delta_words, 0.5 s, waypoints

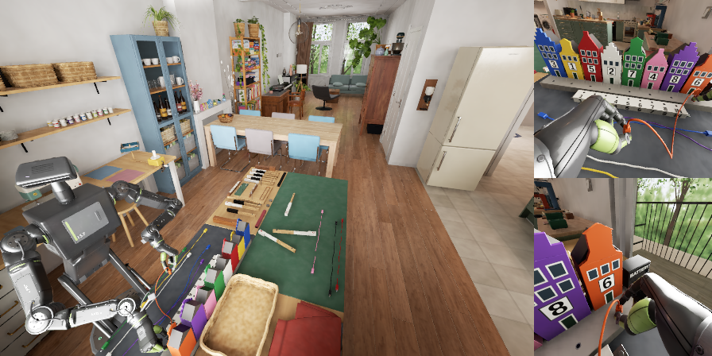R -410 1022 440, 59 80 12, 28 -6 -96, 5, tips 14 33 123, 16 62 125, 7 45 63, -10 43 56, -22 42 51. L -513 977 746, 7 77 -63, -99 -1 -12, 1, tips 15 -36 124, 16 -59 126, 7 -45 63, -10 -43 56, -22 -42 51. Base. Camera 1077, -1 51 86, 100 2 0

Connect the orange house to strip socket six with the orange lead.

R left 9 up 11 tipaway 0 open 3t500497500i500501500m500499503r500499503l501498502 L right 0 tipaway 0 close 1t501490497i501510497m500500500r500500500l500500500 B500500500
